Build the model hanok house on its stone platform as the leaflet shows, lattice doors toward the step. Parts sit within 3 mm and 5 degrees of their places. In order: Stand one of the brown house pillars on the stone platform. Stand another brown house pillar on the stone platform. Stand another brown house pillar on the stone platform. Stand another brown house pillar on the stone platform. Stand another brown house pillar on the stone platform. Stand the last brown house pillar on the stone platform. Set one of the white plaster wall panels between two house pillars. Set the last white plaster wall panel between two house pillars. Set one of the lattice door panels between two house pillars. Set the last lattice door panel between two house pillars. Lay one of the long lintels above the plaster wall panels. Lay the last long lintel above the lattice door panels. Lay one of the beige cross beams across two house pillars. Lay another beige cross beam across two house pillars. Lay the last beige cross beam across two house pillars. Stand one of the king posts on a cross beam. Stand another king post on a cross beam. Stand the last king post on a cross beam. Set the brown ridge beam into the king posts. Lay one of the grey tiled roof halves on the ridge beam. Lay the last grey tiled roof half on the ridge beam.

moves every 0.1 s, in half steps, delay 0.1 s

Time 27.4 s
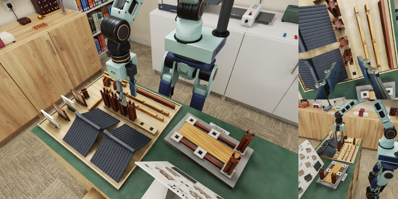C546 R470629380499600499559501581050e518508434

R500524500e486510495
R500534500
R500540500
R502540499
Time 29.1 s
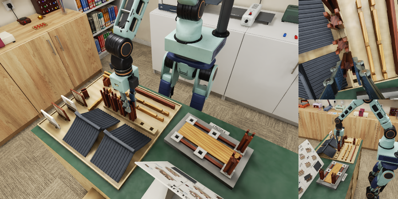C546 R470642380499600500558501581025e513514429

hold
R500476500
R502454499
R513448490
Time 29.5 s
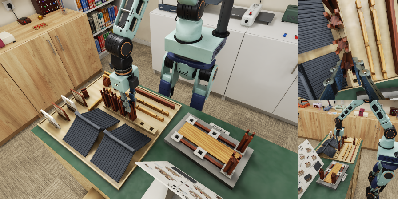C546 R470641380499600500558501581025e514513430

R527456480
R549464466502502499500
R567470452500504500500
R578478447500504500500
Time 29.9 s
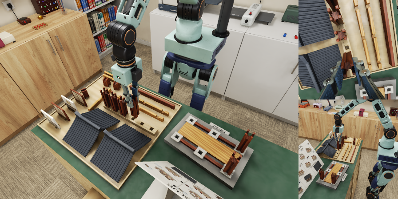C546 R476631376499600499559501581025e519509432

R581482444500504500500
R583486440500504500500
R584490442502504499500
R582494443500504497500
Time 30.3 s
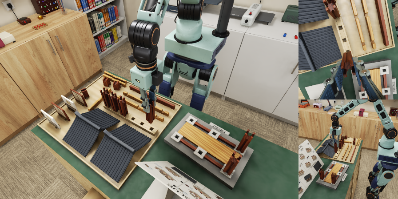C546 R493626363498600500562501579025e528509429

R584496442499504498500
R584500442498504501500
R583502440500504500500
R584506442
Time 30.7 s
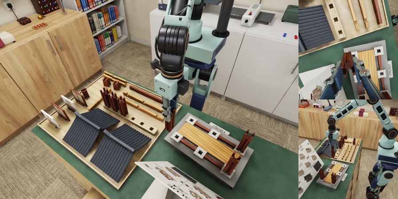C546 R512625351498600500564501577025e535511423

R581510442499504498500
R579516446497504500500
R570522450498504501500
R551528464500504500500
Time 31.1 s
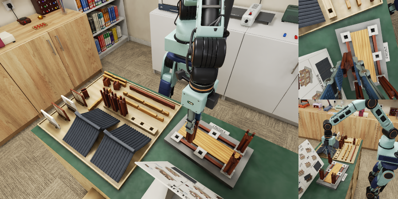C546 R530628338499600500566501575025e542517415

R532530479
R513520490
R503506498
hold
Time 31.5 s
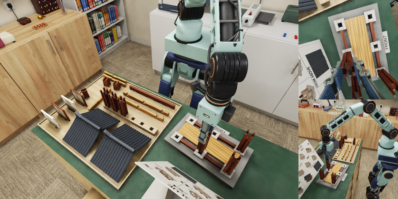C546 R538633333499600500567501574025e546523410

hold
hold
R499504498
R499508498
R499510498
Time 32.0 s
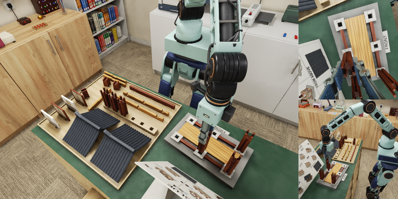C546 R538633333499600500567501574025e546523410

R500508500
R500508500
R498510501
R498510501
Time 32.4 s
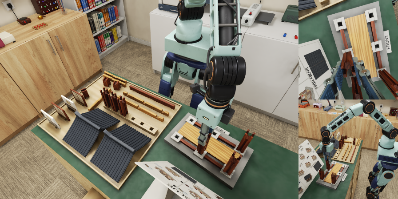C546 R538636333499600500567501574025e546524409

R500508500
R500508500
R500510500
R500510500
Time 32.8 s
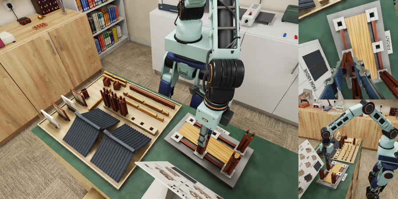C546 R537638333499600500567501574025e546524409

R500510500
R500510500
R500508500
R500504500
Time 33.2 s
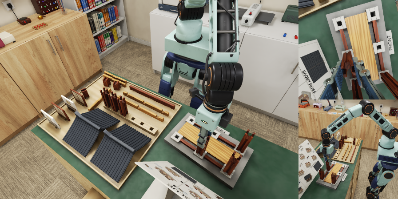C546 R537640333499600500567501574025e546525408

hold
hold
R500502500500500500517
hold
hold
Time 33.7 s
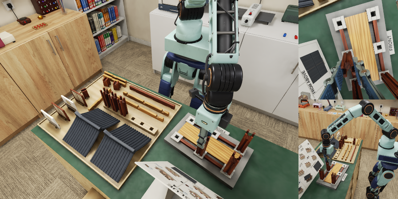C546 R537640333499600500567501574026e546525408

hold
hold
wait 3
R500472500
R498446501500500500508
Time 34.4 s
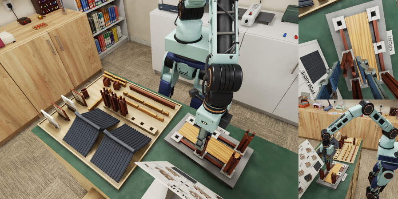C546 R537641333499600500567501574042e546526408

R495438504
R487446510
R464454525502498499500
R440462540502496499500
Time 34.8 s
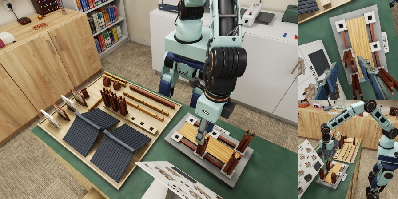C546 R536629334499600500567501574050e545520412

R424468552500496500500
R417476560500496500500
R414482562500496500500
R411488562
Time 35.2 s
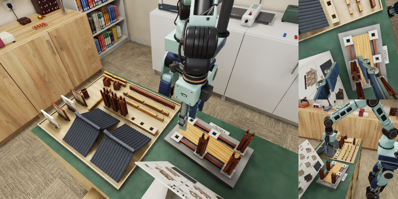C546 R521622344499600500565501576050e539513421

R410492563500498500500
R411494562500496500500
R412496563
R413500560501498502500
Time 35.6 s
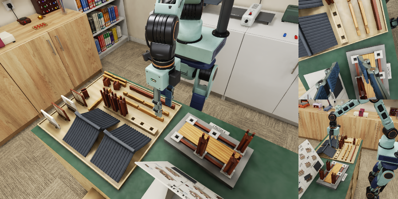C546 R501620358500600499563501578050e532508429

R411502562501496502500
R411504562
R412510563500498500500
R414514562500496500500
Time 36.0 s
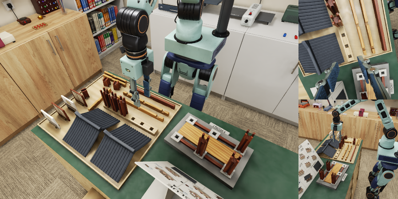C546 R482620371499600499561501579050e526506434

R417522560
R424528552501498502500
R444532539501498502500
R465534524500498500500
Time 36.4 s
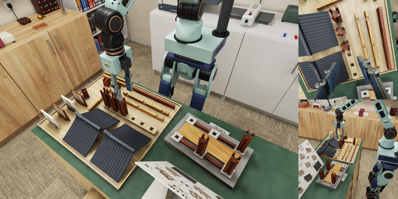C546 R464624384499600499560501580050e517508436

R484522512
hold
hold
hold
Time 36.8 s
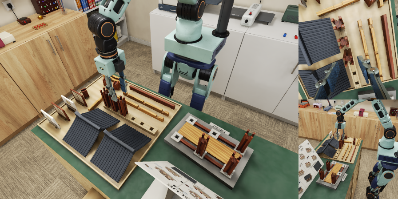C546 R459629388500600499559501581050e514510435

R500512500501498502500
R502524499
R502534499
R502538499
